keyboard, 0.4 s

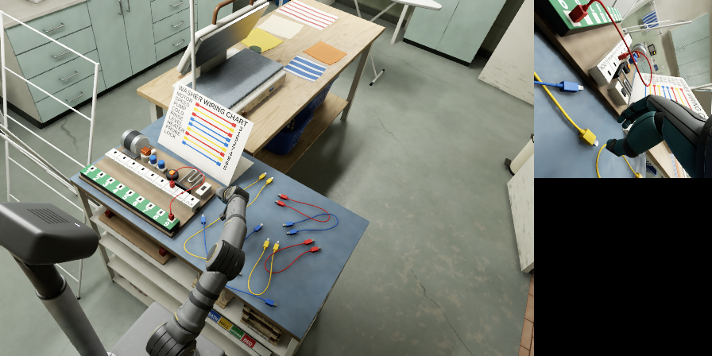R -23 1174 940, 21 94 27, -69 -5 72, 30, tips 13 18 105, 17 61 106, 3 61 106. Base. Camera 2156, 9 73 68, 99 -12 0

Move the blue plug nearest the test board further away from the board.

> r7
